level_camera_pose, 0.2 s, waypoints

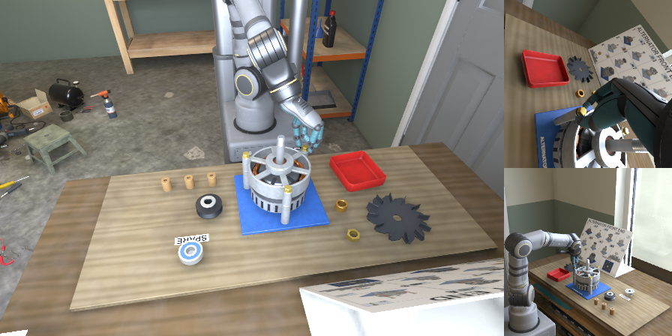R 111 397 517, -1 100 3, 75 3 -66, 9, tips 13 25 105, 13 55 105, 6 38 53. Base. Camera 527, -1 67 74, 100 1 0
R528599379499600503575503434009t500500500i500500500m500500500 B500500500

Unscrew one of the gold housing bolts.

R528598379500600501524500403013t500497500i500504500m500499506
